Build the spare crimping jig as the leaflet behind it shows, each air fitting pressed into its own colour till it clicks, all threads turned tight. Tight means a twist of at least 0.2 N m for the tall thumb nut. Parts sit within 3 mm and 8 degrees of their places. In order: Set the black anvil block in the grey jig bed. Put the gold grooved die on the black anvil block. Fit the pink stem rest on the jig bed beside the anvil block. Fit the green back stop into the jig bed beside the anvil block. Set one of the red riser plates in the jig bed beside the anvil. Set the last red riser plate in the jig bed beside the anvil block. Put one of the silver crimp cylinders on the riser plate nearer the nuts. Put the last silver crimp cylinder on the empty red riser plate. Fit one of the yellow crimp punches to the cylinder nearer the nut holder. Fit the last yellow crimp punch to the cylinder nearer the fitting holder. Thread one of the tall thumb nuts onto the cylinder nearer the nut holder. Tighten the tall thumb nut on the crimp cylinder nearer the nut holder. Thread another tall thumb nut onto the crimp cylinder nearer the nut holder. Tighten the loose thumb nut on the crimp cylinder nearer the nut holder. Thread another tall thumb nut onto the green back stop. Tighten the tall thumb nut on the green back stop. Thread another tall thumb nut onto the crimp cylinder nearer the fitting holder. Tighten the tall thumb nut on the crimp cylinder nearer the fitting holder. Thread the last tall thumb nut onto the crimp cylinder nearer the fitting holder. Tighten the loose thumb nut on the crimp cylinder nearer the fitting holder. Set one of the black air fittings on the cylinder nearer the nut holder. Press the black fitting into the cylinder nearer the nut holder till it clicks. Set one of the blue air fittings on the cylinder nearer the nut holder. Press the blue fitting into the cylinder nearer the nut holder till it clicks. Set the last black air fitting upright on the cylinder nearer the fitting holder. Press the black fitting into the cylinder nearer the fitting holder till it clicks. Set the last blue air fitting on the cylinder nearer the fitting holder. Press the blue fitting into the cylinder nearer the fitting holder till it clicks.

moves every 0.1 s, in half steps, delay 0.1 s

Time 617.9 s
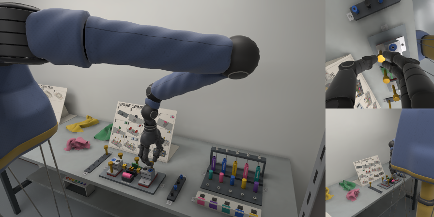C522 R480659469499600500420499440010t500484675i515515677m485517678e549522402

R498498501500602500500
R498498501500602500500t500523489m500476490
R497500502498604501500e500508490
R498500504500604500500
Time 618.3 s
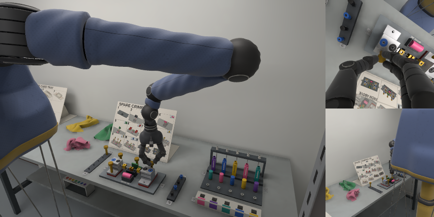C522 R481659468499600499400500508008t500486674i515514677m485519678e549524400

R498500504500604500500t500516493i500488495m500476490
R501504504502602499500t500511496m500481493e500510487
R504506505502604499500t500512495i500492496m500480492
R505506504502602499500e501508484
